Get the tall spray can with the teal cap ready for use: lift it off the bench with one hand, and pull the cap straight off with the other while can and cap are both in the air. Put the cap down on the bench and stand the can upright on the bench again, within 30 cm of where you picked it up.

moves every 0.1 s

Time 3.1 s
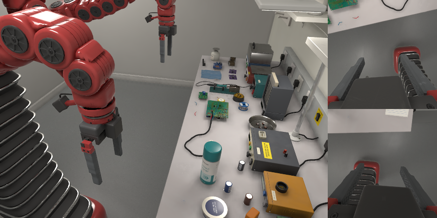C534 R465601345500600500465500406080e416536354 L501594496500600500464500407080e455532511

R498499500 L498499500
R498501500 L499501500
R499508500e503508501 L499508500e502508498
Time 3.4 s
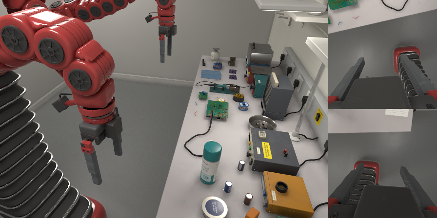C534 R465602345500600500465500406080e416536354 L501594496500600500464500407080e455532511

R499517500e503517501 L499517500e502517498
R499526500e502526500 L498526500e502526498
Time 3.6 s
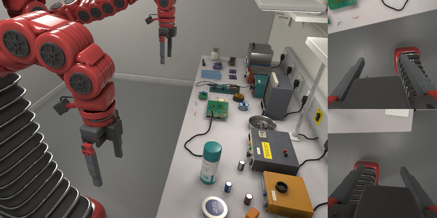C534 R465604345500600500465500406080e416538354 L501597496500600500464500407080e455534511

R498532500e502530500 L498531500e501529498
R498531500e502530500 L498530500e502530498
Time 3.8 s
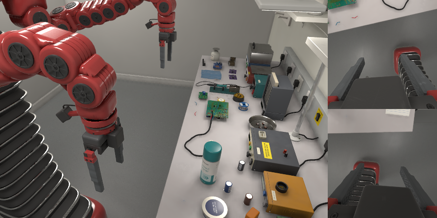C534 R465609345500600500465500406080e416543354 L501602496500600500464500407080e455539511

R498529500e502528500 L498528500e501528498
R498526500e502527500 L498527500e502528498
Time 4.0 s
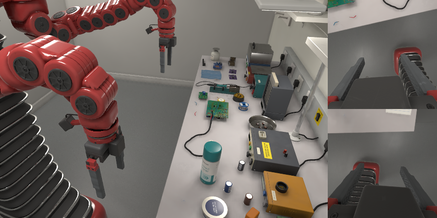C534 R465615345500600500465500406080e416548354 L501607496500600500464500407080e454544511

R498523500e502524500 L498524500e501524498
R498517500e502520500 L499517500e503521498
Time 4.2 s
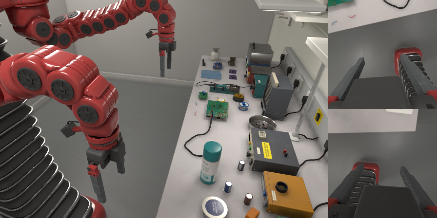C534 R465619345500600500465500406080e416553354 L501612496500600500464500407080e454549511

Le503511498
hold
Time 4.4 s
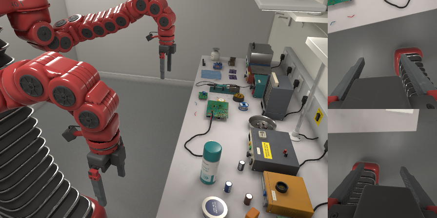C534 R465621345500600500465500406080e416556354 L501614496500600500464500407080e455551511

hold
L498499500
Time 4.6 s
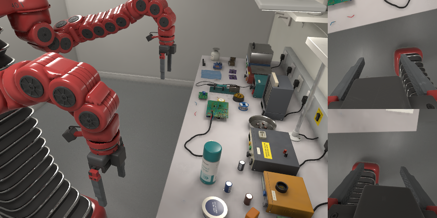C534 R465621345500600500465500406080e416556354 L501614496500600500464500407080e455551511

hold
hold
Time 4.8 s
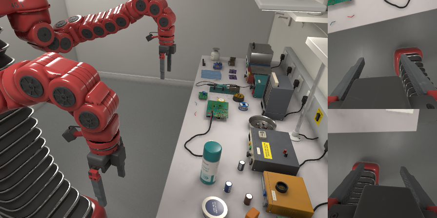C534 R465621345500600500465500406080e416556354 L501614496500600500464500407080e455552511

R504499505500499499500 L503503495499500498500e503507497
R510499512500498497500 L508507488498500497500e505513494
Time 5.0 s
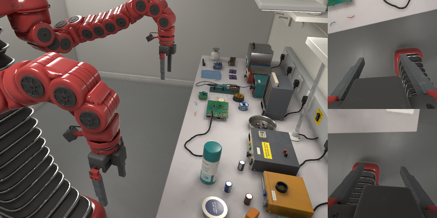C534 R466621346500600500465500406080e417556354 L502615495501600499464500407080e455552511

R520499525499496494500 L518515476496501494500
R530499536498494492500 L527521465494502491500
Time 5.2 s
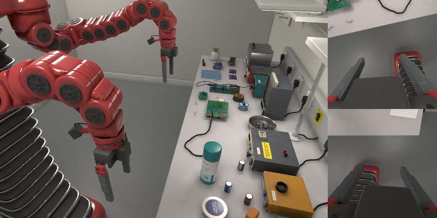C534 R470621350504600499467501406080e418556356 L505617491504600497464499407080e456555509

R537499545498493490500 L532527457493502489500
R540498549498492489500 L534529452492502487500
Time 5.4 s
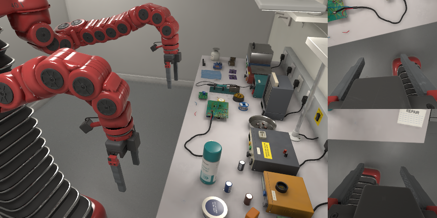C534 R474621355507600498470501405080e420556361 L509621486508599494463497407080e457558506

R542498551498492488500 L534530450492502486500
R540498551498492488500 L532529448491502485500
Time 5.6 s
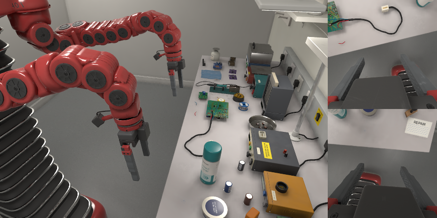C534 R484621366515599497476501403080e422557366 L516627475516598488461495408080e458561502

R538497549498492488500 L528527450492501484500
R533498545498493489500 L524525454492501484500
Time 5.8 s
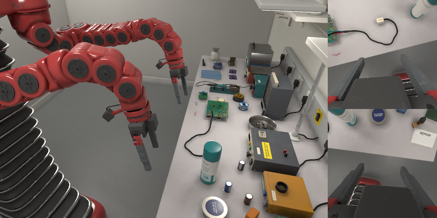C534 R491621373522598497480501402080e425557372 L521632467524596483460494408080e458565499

R529498539499494490500 L519521458493501485500
R522498531499495492500 L514515466494501487500
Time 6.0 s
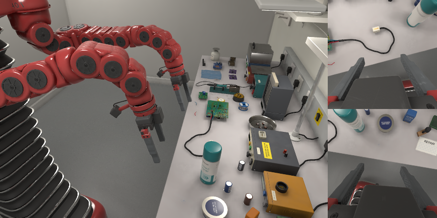C534 R496621380527596497484501401080e427557377 L524636461531593479459494409080e457569496

R517498524499496493500e508524517 L510512473496501490500e490573460
R514498520499497494500e507525515 L507512479496499491500e488569458
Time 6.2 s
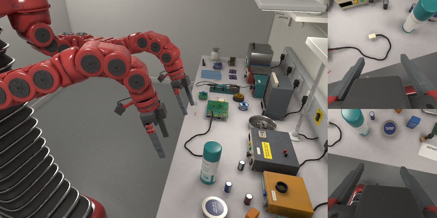C534 R499620384531595497487501401080e428559380 L526636455536590476456494410080e456578492

R513499517500497494500e507524514 L505516484497497492500e488558458
R512499516500498495500e507515514 L503518485497497493500e488543464
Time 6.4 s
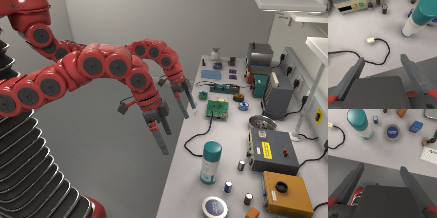C534 R501621387534594497488501401080e429563382 L527639452540588475458493410080e454588485

R514499521499497494500e508511516 L504517479497499492500e487536465
R520498529499496493500 L506517469496499488500e482539455
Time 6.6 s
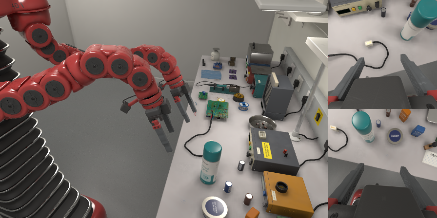C534 R504620390537593497490501401080e430565385 L528642449544586473458493410080e451594480

R524498535498495491500 L507522461495499484500e476547447
R522497532498495492500 L505526454494499481500e469554442
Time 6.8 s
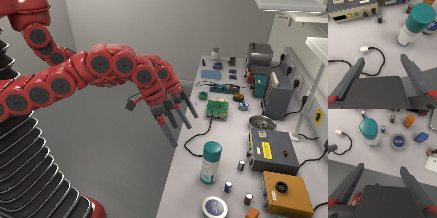C534 R508620396541591497493500400080e431566388 L530645442552580470457493410080e448601472

R517497526499496493500e506506517 L503527453494499479500e464558445
R509498515 L499527452494499478500e461559452
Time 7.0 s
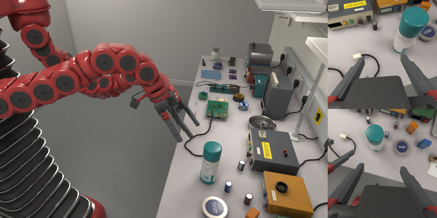C534 R512620400544590498495500400080e432566392 L530650434560573467457494410080e442610463

R504499507500499497500 L497525453495498477500
L495523454495498477500
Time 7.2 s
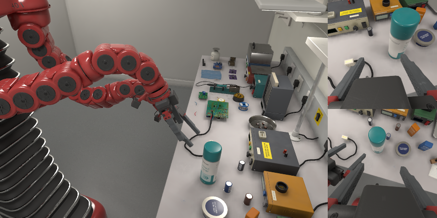C534 R512620401545589498495500400080e433567393 L530655426569564465457497410080e435619456

L494520457495498478500
L495514465495499482500
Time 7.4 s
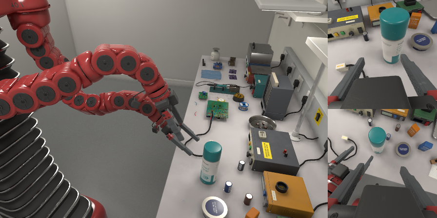C534 R512620401545589498495500400080e433567393 L529659419576554464458499409080e429626452

R499499500 L495510475496499486500
L497504486
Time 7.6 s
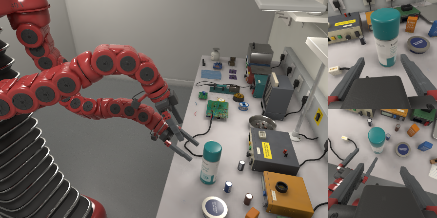C534 R512620401546589498495500400080e433567393 L528660415580548463458500409080e425630450

hold
hold
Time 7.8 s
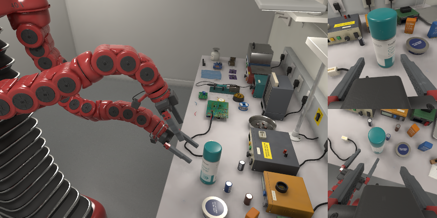C534 R512620401546589498495500400080e433567393 L528661414581546463458500409080e423632449

L499498499
R498498500 L499498500
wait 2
